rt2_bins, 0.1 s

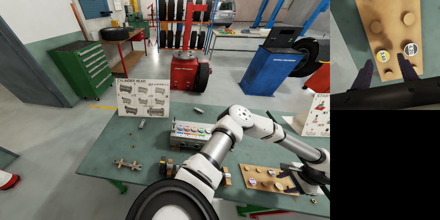R 465 -533 857, 1 2 -100, 100 -1 1, 50. Base. Camera 251 12 1477, 71 10 -69, 14 -99 0

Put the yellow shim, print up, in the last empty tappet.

0 127 128 123 127 128 128 158 128 128 128
